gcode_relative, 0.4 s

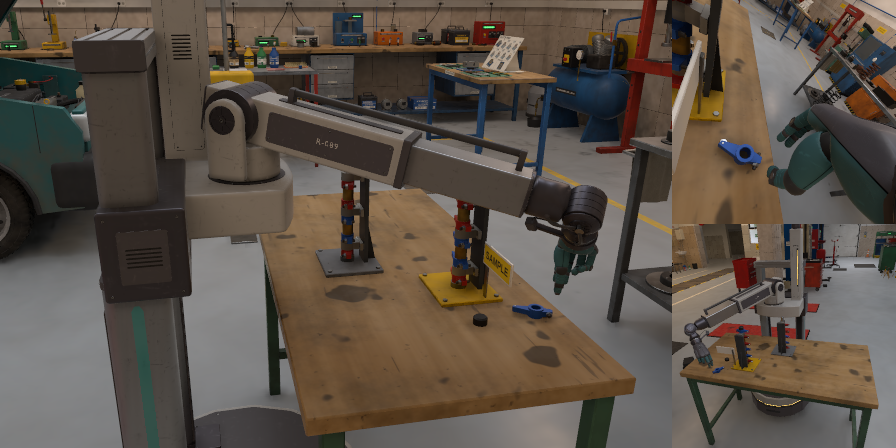R 661 -246 86, -6 5 -100, 61 79 1, 38, tips 15 21 122, 24 74 123, 7 74 123, -8 32 78, -18 32 70. Base. Camera -44 -1276 637, 21 92 -34, 98 -22 0

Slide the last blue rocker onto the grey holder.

G91 G1 X19.4 Y9.9 Z-20.8 A1.1 B2.0 C24.6 S37.8
